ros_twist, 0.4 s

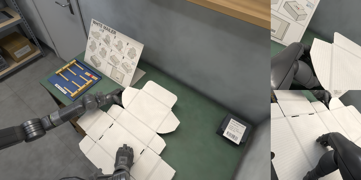R 445 -188 18, 4 8 -100, 82 57 8, 96, tips 15 -12 123, 21 106 124, 3 108 124, -13 107 122, -28 104 102. L 721 -2 43, 37 -84 -39, -92 -39 -3, 54, tips 14 -12 124, 21 -82 125, 4 -82 125, -12 -82 122, -28 -85 109. Base. Camera 332 -366 862, 46 38 -81, 64 -77 0

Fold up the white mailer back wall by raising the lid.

right_twist: {linear: {x: 0.002, y: 0.002, z: -0.002}, angular: {x: -0.11, y: 0.19, z: 0.01}}
right_gripper: {position: 0.096}
right_thumb: {thumb_x: 0.000, thumb_y: 0.000, thumb_z: 0.000}
right_index: {index_x: 0.000, index_y: 0.000, index_z: 0.000}
right_middle: {middle_x: 0.003, middle_y: -0.001, middle_z: 0.003}
right_ring: {ring_x: 0.000, ring_y: 0.000, ring_z: 0.000}
right_little: {little_x: 0.000, little_y: 0.000, little_z: 0.000}
left_twist: {linear: {x: -0.005, y: 0.003, z: 0.010}, angular: {x: 0.03, y: 0.08, z: 0.09}}
left_gripper: {position: 0.056}
left_thumb: {thumb_x: 0.004, thumb_y: 0.004, thumb_z: 0.000}
left_index: {index_x: 0.000, index_y: 0.000, index_z: 0.000}
left_middle: {middle_x: 0.000, middle_y: 0.000, middle_z: 0.000}
left_ring: {ring_x: 0.000, ring_y: 0.000, ring_z: 0.000}
left_little: {little_x: 0.000, little_y: 0.000, little_z: 0.000}
cmd_vel: {linear: {x: 0.000, y: 0.000}, angular: {z: 0.000}}
